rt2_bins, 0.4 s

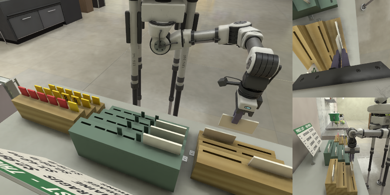R 660 273 163, 0 0 -100, -95 31 0, 5. Base. Camera 1110 -39 623, -77 -3 -64, -5 100 1

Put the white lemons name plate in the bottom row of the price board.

0 105 58 129 128 128 128 255 128 128 128
